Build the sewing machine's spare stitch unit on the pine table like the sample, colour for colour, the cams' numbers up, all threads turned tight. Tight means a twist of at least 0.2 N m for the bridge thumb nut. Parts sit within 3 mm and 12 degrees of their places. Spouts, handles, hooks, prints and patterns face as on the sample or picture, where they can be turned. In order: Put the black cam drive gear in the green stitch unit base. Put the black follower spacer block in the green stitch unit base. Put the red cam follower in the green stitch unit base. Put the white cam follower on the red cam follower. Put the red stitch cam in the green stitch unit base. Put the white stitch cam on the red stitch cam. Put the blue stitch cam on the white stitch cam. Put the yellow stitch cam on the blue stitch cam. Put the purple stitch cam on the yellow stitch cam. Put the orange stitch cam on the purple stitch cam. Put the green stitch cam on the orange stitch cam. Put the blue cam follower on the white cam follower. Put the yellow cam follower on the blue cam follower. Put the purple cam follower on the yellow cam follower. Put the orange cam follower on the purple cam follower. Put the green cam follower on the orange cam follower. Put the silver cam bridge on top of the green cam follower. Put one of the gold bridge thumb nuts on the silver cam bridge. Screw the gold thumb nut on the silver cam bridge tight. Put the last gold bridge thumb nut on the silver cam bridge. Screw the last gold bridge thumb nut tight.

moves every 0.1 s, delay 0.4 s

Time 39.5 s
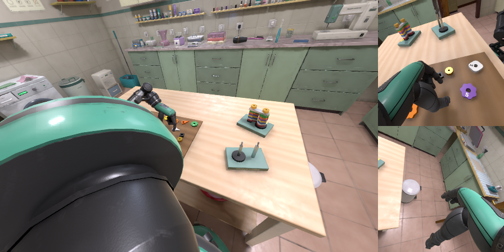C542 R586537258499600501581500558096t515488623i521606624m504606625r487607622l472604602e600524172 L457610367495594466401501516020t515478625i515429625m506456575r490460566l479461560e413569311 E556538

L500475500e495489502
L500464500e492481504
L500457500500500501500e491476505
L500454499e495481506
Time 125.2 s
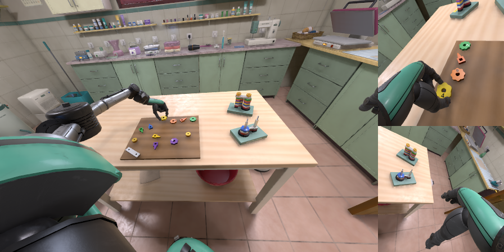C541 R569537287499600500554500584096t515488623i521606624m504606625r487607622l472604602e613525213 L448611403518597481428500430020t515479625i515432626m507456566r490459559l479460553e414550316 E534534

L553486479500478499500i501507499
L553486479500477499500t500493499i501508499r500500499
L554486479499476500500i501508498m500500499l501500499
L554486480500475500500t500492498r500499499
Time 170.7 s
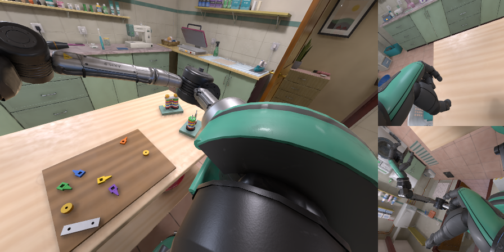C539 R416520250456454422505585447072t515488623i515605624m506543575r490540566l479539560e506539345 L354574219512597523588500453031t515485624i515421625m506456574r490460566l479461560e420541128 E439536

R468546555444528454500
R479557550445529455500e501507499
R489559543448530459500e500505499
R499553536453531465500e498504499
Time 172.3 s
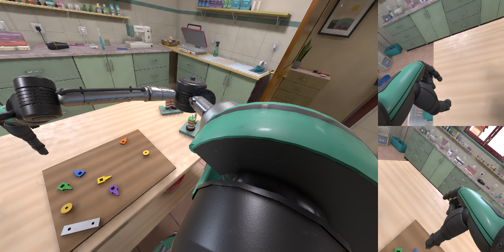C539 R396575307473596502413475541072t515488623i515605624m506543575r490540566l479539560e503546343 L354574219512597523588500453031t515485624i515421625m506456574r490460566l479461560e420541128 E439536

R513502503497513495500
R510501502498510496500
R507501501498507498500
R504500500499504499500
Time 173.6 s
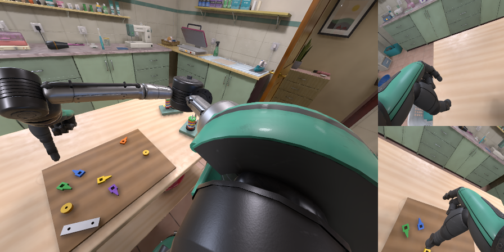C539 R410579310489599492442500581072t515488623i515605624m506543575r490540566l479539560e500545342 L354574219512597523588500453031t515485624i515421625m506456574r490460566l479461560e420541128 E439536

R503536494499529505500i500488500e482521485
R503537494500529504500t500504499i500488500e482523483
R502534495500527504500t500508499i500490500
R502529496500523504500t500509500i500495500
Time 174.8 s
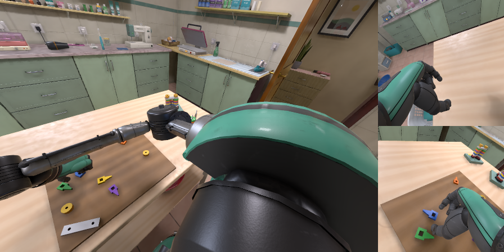C539 R411612306475597507525500597024t515519625i515572626m506543574r490540566l479539560e485564328 L354574219512597523588500453031t515485624i515421625m506456574r490460566l479461560e420541128 E439536

R497510506499500500500t499497501m500500501l500500501
R496514507
R497513506
R499509502500499501500
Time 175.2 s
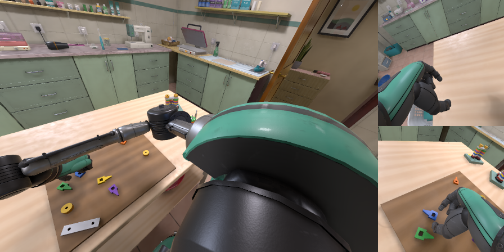C539 R411612306475597506525500597015t516525624i516565624m506544574r490541565l479539559e485564328 L354574219512597523588500453031t515485624i515421625m506456574r490460566l479461560e420541128 E439536

hold
hold
hold
hold
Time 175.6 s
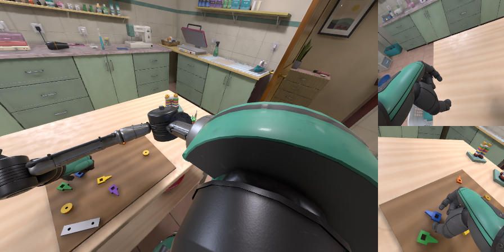C539 R410616309476597506525501597020t515523624i515570625m506544575r490541566l478539560e486566328 L354574219512597523588500453031t515485624i515421625m506456574r490460566l479461560e420541128 E439536

R500501501
R500503501
R500505500
R500506500
R500506500
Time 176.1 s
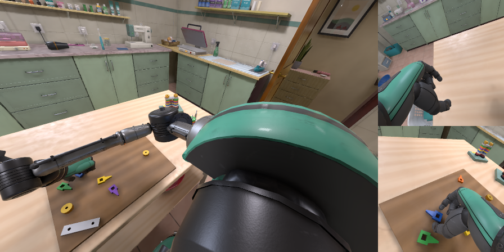C539 R410617309475597505524501597020t515522624i515571625m506544575r490541566l478539560e486566328 L354574219512597523588500453031t515485624i515421625m506456574r490460566l479461560e420541128 E439536

R500500500
hold
hold
hold
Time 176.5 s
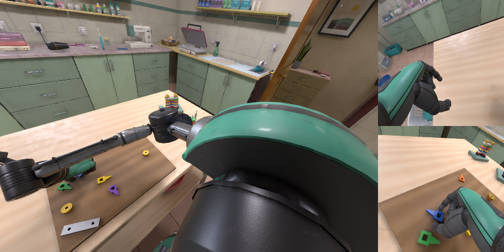C539 R410619309474596505524501597020t514522624i515571625m506544575r490541566l478539560e486567328 L354574219512597523588500453031t515485624i515421625m506456574r490460566l479461560e420541128 E439536

R501500500t501500500
hold
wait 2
R501500500501501499500t500503500i500498500
Rt500505500i500496500
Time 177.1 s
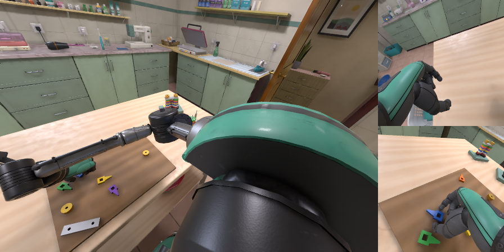C539 R410619309475597505524501597020t515522624i515571625m506544575r490541566l478539560e486567328 L354574219512597523588500453031t515485624i515421625m506456574r490460566l479461560e420541128 E439536

hold
Rt500505500i500496500
Rt500505500i500496500
Rt499505500i500496500
Rt499505500i500496500
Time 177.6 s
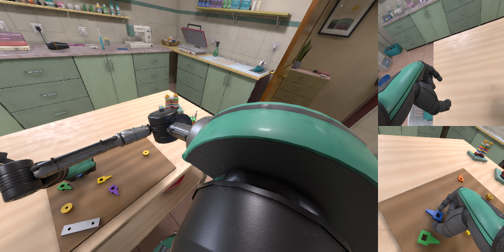C539 R410619309476597506525500597016t515525624i515568625m506544575r490541566l478539560e486567328 L354574219512597523588500453031t515485624i515421625m506456574r490460566l479461560e420541128 E439536

Rt499505500i500496500
Rt500504499i500497499m500500499r500500499l501500499
Rt500507498i501494498m500500497r500500497l501500497
hold
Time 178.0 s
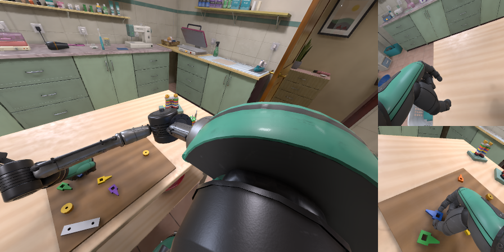C539 R410619309475597506525500597010t516529625i515564625m506544575r490541566l478539560e486567328 L354574219512597523588500453031t515485624i515421625m506456574r490460566l479461560e420541128 E439536

Rt500509498i501493499m500500497r500500497l501500497
Rm500500497r500500497l500500497
Rm500500497r500500497
Rt500508498m500500497r500500497l500501498
R501498501
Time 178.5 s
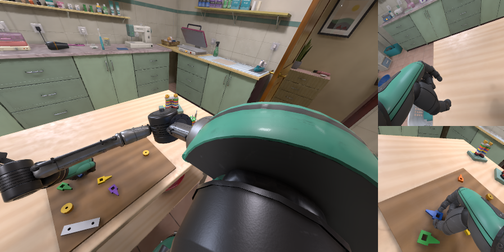C539 R410619309475597506525500597009t516530625i515563625m506544572r490541564l479539557e486567328 L354574219512597523588500453031t515485624i515421625m506456574r490460566l479461560e420541128 E439536

R503487503500499500500i501493498m500500497r500501498l500501499
R508475507500497500500t501507498l500501499
R522475519500492500500t501505499i501495499m500500499
R537481531500487500500m500500501r499500501l500500501e551482534
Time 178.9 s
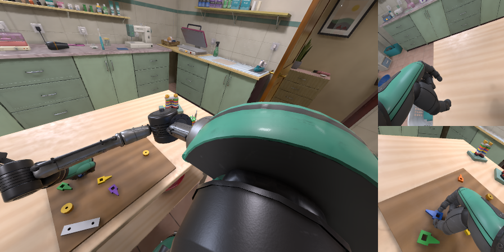C539 R410619309476597506525500597008t516531625i515563626m506544569r490540560l479539554e486567328 L354574219512597523588500453031t515485624i515421625m506456574r490460566l479461560e420541128 E439536

R547485538499484500500e567478536
R549486540499483500500i500494498e576474529
R549486540500483500500
R549485540500483500500t500507498i500493498
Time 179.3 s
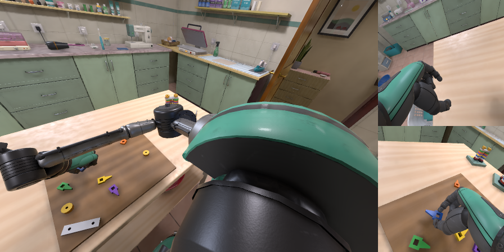C539 R415611313475597505519500598008t515530625i515563626m506544566r490541559l479541553e492564333 L354574219512597523588500453031t515485624i515421625m506456574r490460566l479461560e420541128 E439536

R550487540500483499500i501493498m500500499r500501499
R549486541500483499500t500508498l501500499
R549485542500483500500t501508498i501492498
R549485542499483500500m500500499r500500499
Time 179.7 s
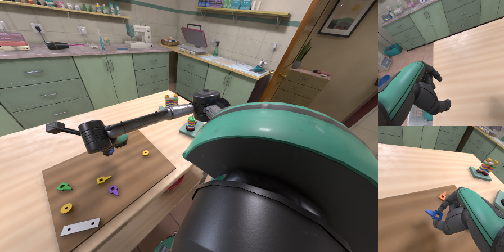C539 R434605330474597499495500600009t516530625i515563626m506544567r490541560l478540554e523553346 L354574219512597523588500453031t515485624i515421625m506456574r490460566l479461560e420541128 E439536

R549486541499482500500i501493498e557469462
R549487540499482500500e545475462
R548486540500483501500e533480466
R546486540500483501500e523485473
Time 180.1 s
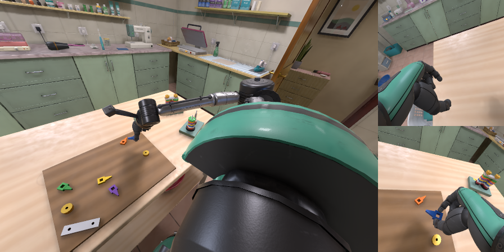C539 R455600347476597492469500595008t515531625i515563626m507544566r490542559l479540554e558538341 L354574219512597523588500453031t515485624i515421625m506456574r490460566l479461560e420541128 E439536

R545485539500483500500e517494480
R546486539500483500500
R547488539500482500500
R547491539500482500500
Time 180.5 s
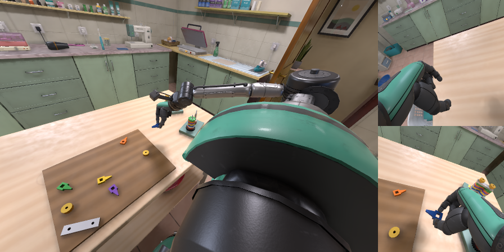C539 R475594364479597485446501584008t516531625i515563625m507544566r490542559l479540553e578526326 L354574219512597523588500453031t515485624i515421625m506456574r490460566l479461560e420541128 E439536

R546495539500482500500
R545499538500482500500
R537504531500485500500
R528509523501490500500
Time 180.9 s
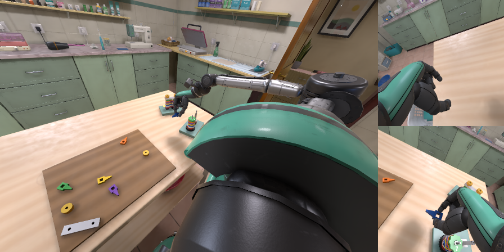C539 R495588382483597480427501568008t516531625i515563625m507544566r490542559l479540553e584527320 L354574219512597523588500453031t515485624i515421625m506456574r490460566l479461560e420541128 E439536

R516508513501494500500
R506503505
Rt500505499i501495499
Rm500500501
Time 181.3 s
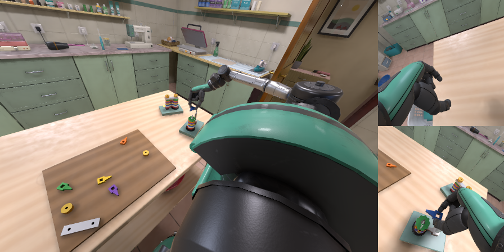C539 R513587397487596476412501548008t516531625i515563625m507544566r490542559l479540553e580533325 L354574219512597523588500453031t515485624i515421625m506456574r490460566l479461560e420541128 E439536

Rr500500501l500500501
R501503501m500500502
R501506502
R501511501500499500500
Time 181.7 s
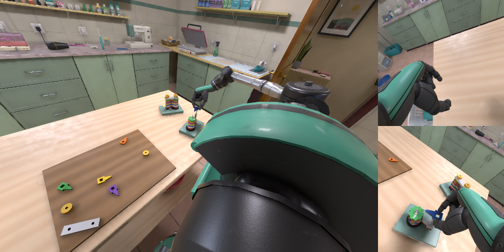C539 R517589401488596476410500543008t516531625i515563626m507544566r490542559l479540553e577534328 L354574219512597523588500453031t515485624i515421625m506456574r490460566l479461560e420541128 E439536

R501517500
R500517500
R499513500
R500514500
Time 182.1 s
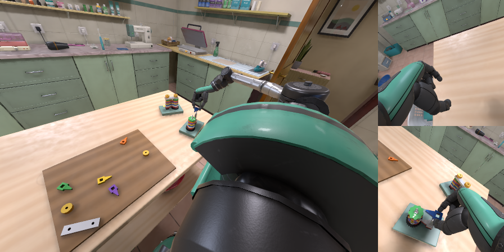C539 R518590401489596476410500544009t515530625i515564626m507544567r490541560l478540554e577534328 L354574219512597523588500453031t515485624i515421625m506456574r490460566l479461560e420541128 E439536

R500518500
R500522500
R500522501
R500516500
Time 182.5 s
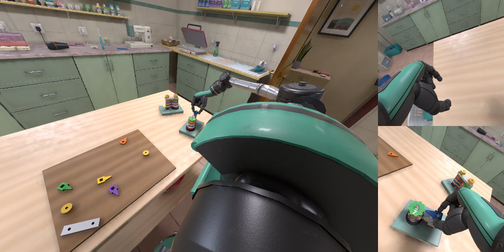C539 R518597401489596476410500543009t515530625i515564626m507544568r490542560l478540554e576535329 L354574219512597523588500453031t515485624i515421625m506456574r490460566l479461560e420541128 E439536

R500509500t501505499r500500501
Rt500502500i500498500r500500501
Rt500499500i500501500r500500499
Ri500501500r500500499
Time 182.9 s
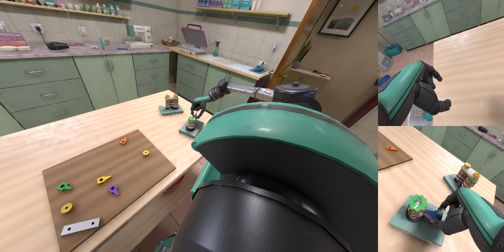C539 R518606401489596476410500543009t515530625i516563626m507544568r490542560l478540554e574537330 L354574219512597523588500453031t515485624i515421625m506456574r490460566l479461560e420541128 E439536

R500500500t500499500i500502500
Rt500498500i500503500
Rt500495500i500505500
Rt500495499i500505499m500500502r500500502l500500502
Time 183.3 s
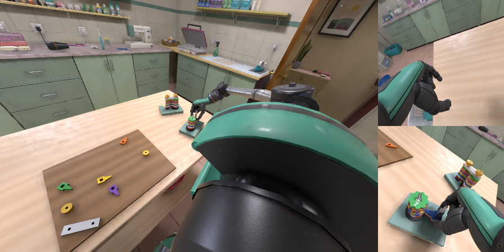C539 R518608402489596476410500543011t515529625i516564626m507544568r490541560l478540554e574537331 L354574219512597523588500453031t515485624i515421625m506456574r490460566l479461560e420541128 E439536

Rt500497499
Rm500500502
Rm500499504r500500502l500500502
Rm500499504
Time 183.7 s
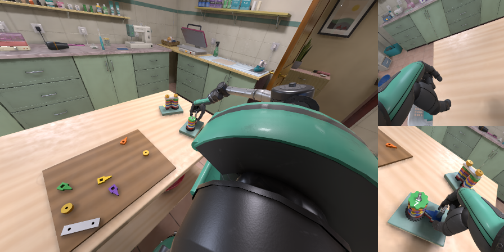C539 R518608402489596476410500543016t515525625i516568626m507544568r490541560l478540554e574537331 L354574219512597523588500453031t515485624i515421625m506456574r490460566l479461560e420541128 E439536

Rr500500502
Rr500500502l501500501
hold
R500499500
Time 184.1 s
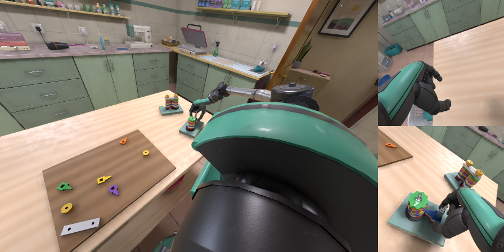C539 R518608402489596476410500543018t515524624i516570625m507543572r490541562l478540557e574537331 L354574219512597523588500453031t515485624i515421625m506456574r490460566l479461560e420541128 E439536

R500488500r500499501l500499501
R500474500
R499460497500499500500r500499501
R495451494500496500500t500499500i500501500
R484463484500487500500
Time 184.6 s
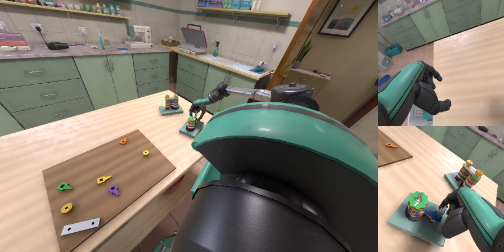C539 R518608401489596476410500543018t515524624i516570625m507543574r490541565l479540558e574537331 L354574219512597523588500453031t515485624i515421625m506456574r490460566l479461560e420541128 E439536

R470485471500477500500
R462499464500471500500
R461502463499470500500
R462505462499470500500
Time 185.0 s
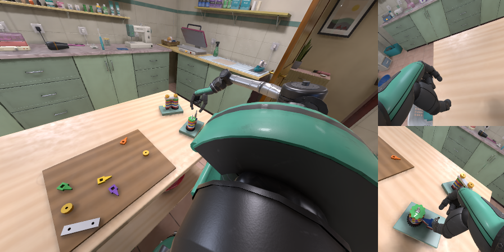C539 R516590400490597476408500539019t515523624i516571625m507543574r490540566l478539559e577535328 L354574219512597523588500453031t515485624i515421625m506456574r490460566l479461560e420541128 E439536

R462508462499470500500
R462510462500470500500
R462510462500470500500
R462510461499470500500
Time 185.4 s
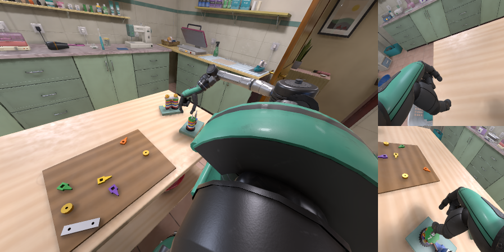C539 R501589384501597474400500498020t515523624i516571625m507543574r490540566l478539559e573535331 L354574219512597523588500453031t515485624i515421625m506456574r490460566l479461560e420541128 E439536

R462511461499470500500
R463511462500470500500
R463511462500470500500
R462511461500471500500e458505513
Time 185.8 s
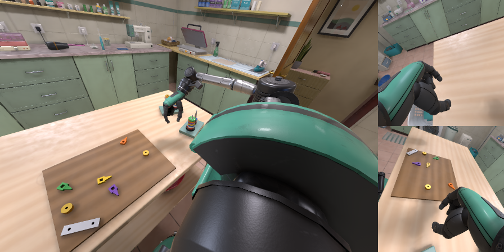C539 R486594367512597477411501455020t515523624i516571625m507543574r490540566l478539559e564536338 L354574219512597523588500453031t515485624i515421625m506456574r490460566l479461560e420541128 E439536

R462511461500471500500
R463509462500470501500
R463511461499470500500
R463511461500471500500
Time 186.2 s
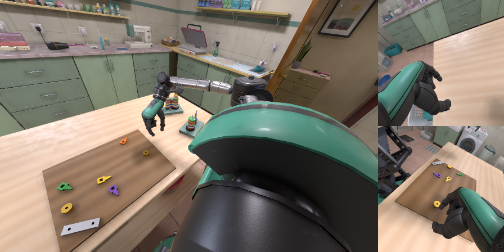C539 R470599351521596484440500420020t515523624i516571625m507543574r490540566l478539559e549540344 L354574219512597523588500453031t515485624i515421625m506456574r490460566l479461560e420541128 E439536

R463511461500471500500
R464510461500471500500e441506489
R464511461500470500500e440505483
R464510462500471501500e443505478
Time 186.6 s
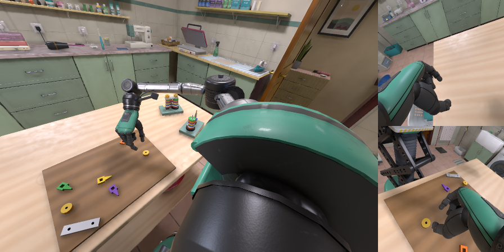C539 R455603334526596494480500402020t515523624i516571625m507543574r490540566l478539559e527542348 L354574219512597523588500453031t515485624i515421625m506456574r490460566l479461560e420541128 E439536

R466510464500473501500e446506473
R471508469500477500500e454505472
R478506475500481500500
R487504485500488501500
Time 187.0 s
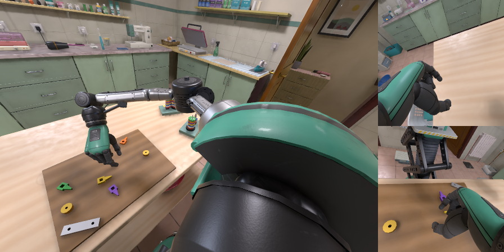C539 R440608317526596506524499403020t515523624i516571625m507543574r490540566l478539559e501545343 L354574219512597523588500453031t515485624i515421625m506456574r490460566l479461560e420541128 E439536

hold
hold
hold
hold
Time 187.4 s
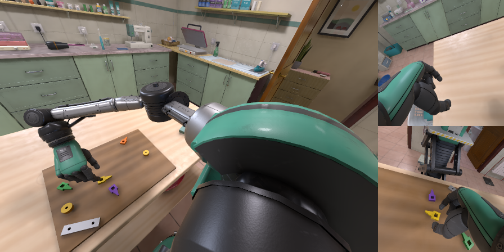C539 R428612305523596513553499415020t515523624i516571625m507543574r490540566l478539559e482548331 L354574219512597523588500453031t515485624i515421625m506456574r490460566l479461560e420541128 E439536

hold
R505505498
R510511497
R509515498
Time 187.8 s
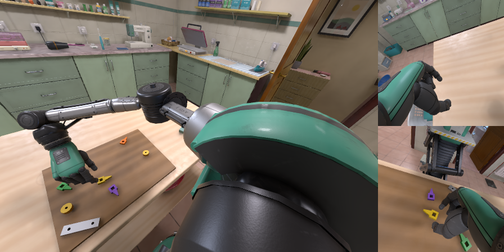C539 R428612305522597514555499416020t515523624i516571625m507543574r490540566l478539559e480548329 L354574219512597523588500453031t515485624i515421625m506456574r490460566l479461560e420541128 E439536

R504514499
R501511499
R500506499
R500503500
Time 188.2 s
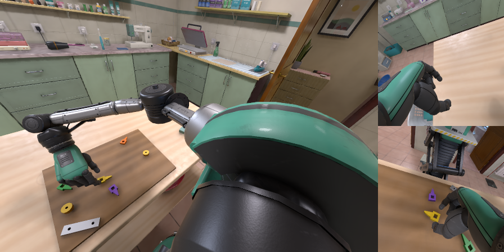C539 R430615304522597514555499416020t515523624i516571625m507543574r490540566l478539559e482549331 L354574219512597523588500453031t515485624i515421625m506456574r490460566l479461560e420541128 E439536

hold
hold
Rt500502500i500499500
Rt500504500i500497500
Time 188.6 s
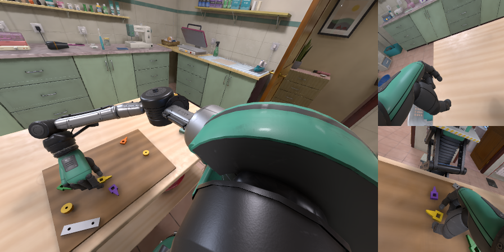C539 R431619304522597514555499416020t515523624i516571625m507543574r490540566l478539559e482551330 L354574219512597523588500453031t515485624i515421625m506456574r490460566l479461560e420541128 E439536

hold
R501500500t500504500i500497500
Rt499504500i499497500
Ri499497500
Rt500504500i500497500
Rt500504500i500496500
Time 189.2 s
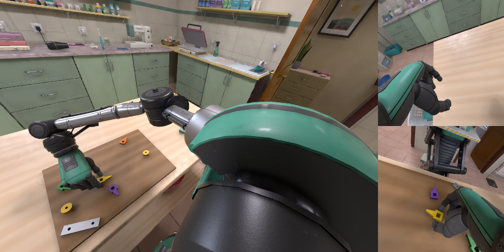C539 R431619304522597514555500416016t515525624i516569625m507543574r490540566l478539559e482552330 L354574219512597523588500453031t515485624i515421625m506456574r490460566l479461560e420541128 E439536

Rt500504500
Rt500505500i500496500
Rt500503499i500499500
Rt500507498i501495499m500500498r500500498l501500499
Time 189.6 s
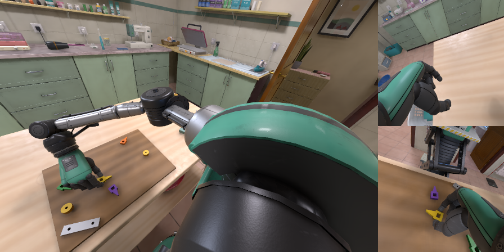C539 R431619304522597514554500416011t515529624i515566625m507543574r490540566l478539559e482552330 L354574219512597523588500453031t515485624i515421625m506456574r490460566l479461560e420541128 E439536

Rt500506498m500500497r500500497l501500497
Rt500507498i501493498m500500497
Rt500504499i501495499m500500497r500500497
Rm500500497l500501498
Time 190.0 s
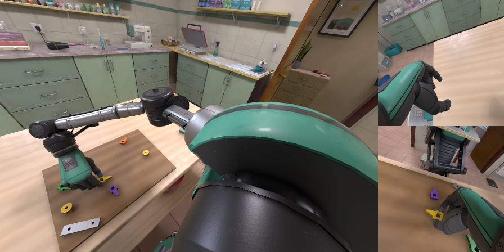C539 R431619304522597514554500416009t516530625i515564626m507543574r490540566l478539559e482551330 L354574219512597523588500453031t515485624i515421625m506456574r490460566l479461560e420541128 E439536

Rr500501498
R500498501i500495499
R502486503500502500500
R507475507500505500500e511487511
